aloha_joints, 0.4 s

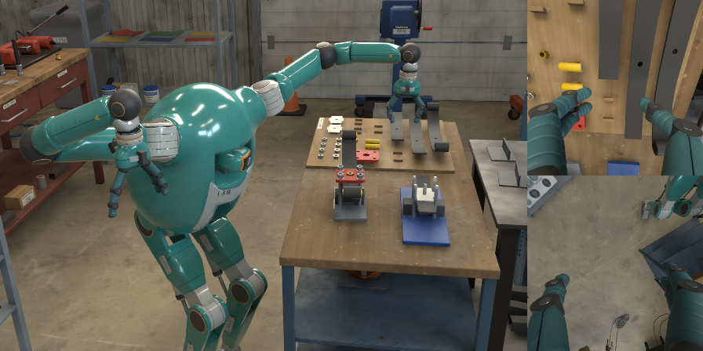R joints 127 133 -70 122 119 -113 -67, 269 -460 232, 0 0 -100, 0 100 0, 126, tips 0 -75 146, 12 74 147, -12 74 147. L joints 123 118 -98 77 -77 94 14, 371 656 131, -3 0 -100, 87 50 -3, 66, tips 0 42 145, 12 -41 147, -12 -41 146. Torso joints 381. Base. Camera 1372 -1275 886, -60 69 -41, 77 64 -4
[2.141, 2.057, -1.717, 1.344, -1.338, 1.646, 0.245, 0.53, 0.000, 0.042, 0.145, 0.012, -0.041, 0.147, -0.012, -0.041, 0.146, 2.219, 2.329, -1.228, 2.133, 2.071, -1.967, -1.172, 1.00, 0.000, -0.075, 0.146, 0.012, 0.074, 0.147, -0.012, 0.074, 0.147, 0.381, 0.000, 0.000, 0.000]

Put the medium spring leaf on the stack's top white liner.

[2.085, 2.089, -1.847, 1.043, -1.274, 1.564, -0.125, 0.53, 0.000, 0.043, 0.145, 0.012, -0.041, 0.147, -0.012, -0.042, 0.146, 2.218, 2.328, -1.229, 2.133, 2.070, -1.967, -1.172, 1.00, 0.000, -0.075, 0.146, 0.012, 0.074, 0.147, -0.012, 0.074, 0.147, 0.381, 0.000, 0.000, 0.000]
